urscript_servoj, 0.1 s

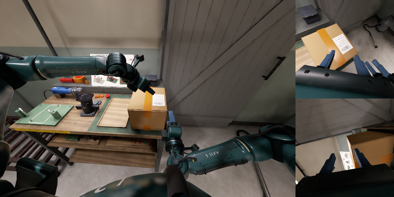R joints 71 20 -117 123 -28 -101 18, 442 -18 226, 99 16 -6, -5 -1 -100, 60. L joints 106 49 -100 115 -104 53 37, 518 110 328, 54 -38 -75, -59 -81 -2, 60. Torso joints 504. Base. Head 13 39. Camera 113 19 603, 76 17 -63, 22 -98 0
servoj([1.2431, 0.3574, -2.0489, 2.1424, -0.4844, -1.7665, 0.3068]) # right
rq_move(115) # right
servoj([1.8502, 0.8589, -1.7513, 2.0107, -1.8189, 0.9207, 0.6517]) # left
rq_move(116) # left
set_torso([0.504])
set_base([0.000, 0.000, 0.0000])
set_head([0.2213, 0.6775])

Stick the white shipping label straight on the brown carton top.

halt
